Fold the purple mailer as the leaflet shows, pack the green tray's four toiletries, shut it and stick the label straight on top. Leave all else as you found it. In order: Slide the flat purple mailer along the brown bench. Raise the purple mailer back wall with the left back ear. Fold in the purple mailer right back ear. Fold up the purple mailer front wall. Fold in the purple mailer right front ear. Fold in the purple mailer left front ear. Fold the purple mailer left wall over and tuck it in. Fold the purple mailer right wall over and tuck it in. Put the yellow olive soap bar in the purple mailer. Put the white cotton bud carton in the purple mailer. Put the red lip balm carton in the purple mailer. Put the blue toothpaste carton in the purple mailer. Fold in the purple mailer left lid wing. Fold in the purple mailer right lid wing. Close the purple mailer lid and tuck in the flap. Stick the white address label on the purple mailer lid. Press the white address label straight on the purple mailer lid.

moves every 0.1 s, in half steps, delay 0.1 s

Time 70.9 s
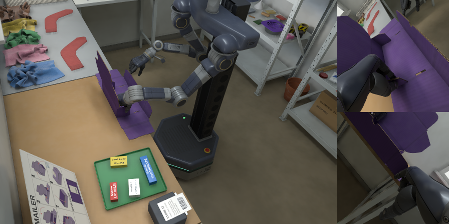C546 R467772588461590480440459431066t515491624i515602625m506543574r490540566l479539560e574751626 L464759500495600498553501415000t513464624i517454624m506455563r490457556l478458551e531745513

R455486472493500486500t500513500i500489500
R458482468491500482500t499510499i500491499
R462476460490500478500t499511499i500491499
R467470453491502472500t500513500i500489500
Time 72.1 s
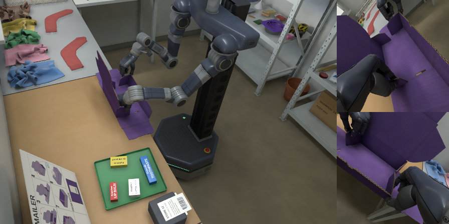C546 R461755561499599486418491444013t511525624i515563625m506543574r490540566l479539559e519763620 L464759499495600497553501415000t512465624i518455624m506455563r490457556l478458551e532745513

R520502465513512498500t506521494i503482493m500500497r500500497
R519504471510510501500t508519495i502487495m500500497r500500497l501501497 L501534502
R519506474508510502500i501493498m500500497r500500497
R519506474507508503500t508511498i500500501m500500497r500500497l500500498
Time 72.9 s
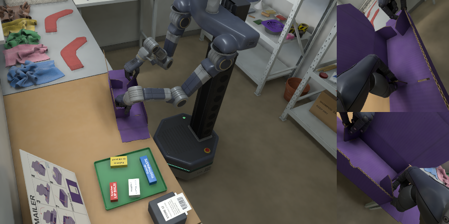C546 R467756555496600498411496454001t505531622i518550621m507544566r490540559l479540553e515761616 L464760498494600496553500415000t509468624i518459622m506455563r490457556l478458551e532745513

R488504482t509500502i498511503m500501506r500500506l500499506 L503536505
R486504483t512503502m500499508
Rt514508501m500500506l500499505
Rt517512501r499500503
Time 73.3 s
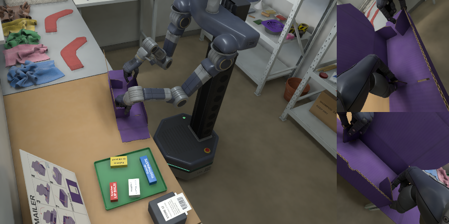C546 R465755554496600498411496454015t505523624i515562625m507543571r490540563l479539558e513761615 L464761498494600496553500415000t509468624i519459622m506455563r490457556l478458551e532745513

R497504492502502499500t512508499m500500502l500500501 L503534505
R499502498t507504499r500500502
Rm499500502
R500500500t501500500
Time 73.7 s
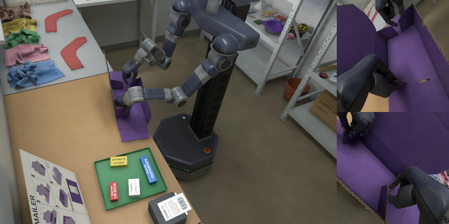C546 R465756552497600498411496454004t521534624i515563625m507543574r490540566l478539559e513761615 L464761499494600497553500415000t509468624i519459622m506455563r490457556l478458551e532745513

R499500498t499499500
R500500500t498498500
R501500504t497498500
Rt497498500
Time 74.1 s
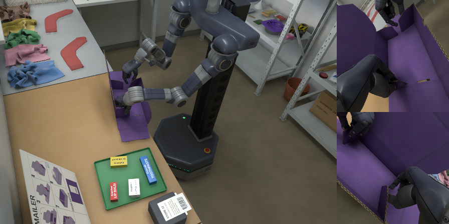C546 R465755552497600498411496454005t519533624i515563625m506543574r490540566l478539559e513761615 L464761499494600497553500415000t508468624i519459622m506455563r490457556l478458551e532745513

R499502503t497498501
R500502500t497498501
Rt498498500
Rt499498500
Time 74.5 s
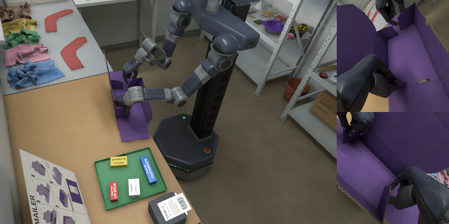C546 R465756553497600498411496454007t515531625i515563625m506543574r490540566l478539559e513761615 L464761499494600497553500415000t508468624i519459622m506455563r490457556l478458551e532745513

hold
L503534505
R498498501t500494500i500505500
R497480499t500484500i499514501
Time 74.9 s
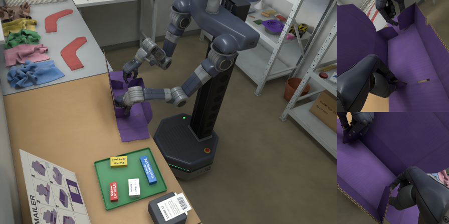C546 R465756553497600499411496454009t514530624i515563625m506543574r490540566l478539559e513761615 L464761499494600497553500415000t508468624i519459622m506455563r490457556l478458551e532745513

R496462498t501475499i500519501
R494456499499494506500t501477498
R492460503498486511500t501483498
R491470508497476517500t501492498i500502499
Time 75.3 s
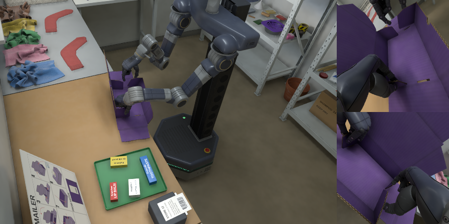C546 R464748553494600498413494452043t515504623i515582626m506543574r490540566l478539559e507759612 L464761499494600497553500415000t508468624i519459622m506455563r490457556l478458551e532745513

R489478512495466525500t501502500
R485486514494460530500t500509502
R487488516494458530500t500509502
R487488516495460532500
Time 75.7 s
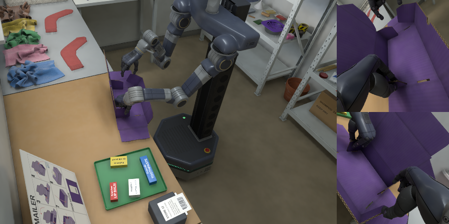C546 R461743555474596488435474429041t515507624i515583625m506543574r490540566l478539559e515762619 L464761499494600497553500415000t508468624i519459622m506455563r490457556l478458551e532745513

R487490516494460535500t500503500
R488494515496460538500
R490498511499462539500
R492504510503466541500
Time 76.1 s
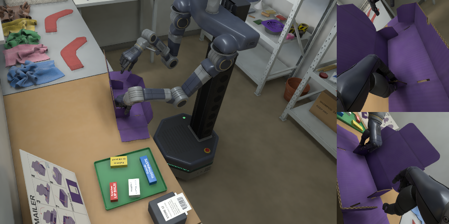C546 R458740558454585475468458415038t515510624i515583625m506543574r490540566l478539559e529764624 L464761499494600497553500415000t508468624i519459622m506455563r490457556l478458551e532745513

R492508510504468543500 L502532503
R494512509504468543500 L504524502
R494512509505468544500 L504516502
R495512508505470544500 L501508502
